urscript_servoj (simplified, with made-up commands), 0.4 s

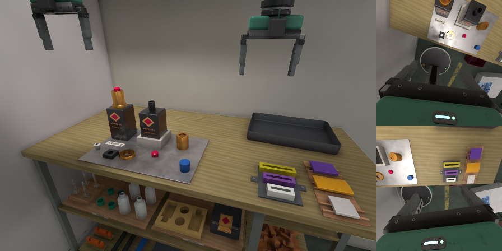R joints -20 104 8 111 99 -73 23, 462 -519 1141, 0 0 -100, 0 -100 0, 110. L joints 146 -2 -138 118 -34 39 -115, 424 1 1203, 0 0 -100, 0 -100 0, 110. Torso joints 805. Base. Camera -66 -407 1223, 89 16 -42, 17 -99 -1
right: servoj([-0.3492, 1.8217, 0.1356, 1.9295, 1.7203, -1.2817, 0.3972])
right: rq_move(0)
left: servoj([2.5516, -0.0363, -2.4080, 2.0602, -0.5870, 0.6871, -2.0109])
left: rq_move(0)
set_torso([0.805])
set_base([0.000, 0.000, 0.0000])

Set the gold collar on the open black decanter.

right: servoj([-0.3553, 1.8290, 0.1412, 1.9345, 1.7229, -1.2790, 0.4051])
left: servoj([2.5501, -0.0309, -2.4126, 2.0636, -0.5904, 0.6836, -2.0137])
set_base([0.002, -0.098, 0.0319])
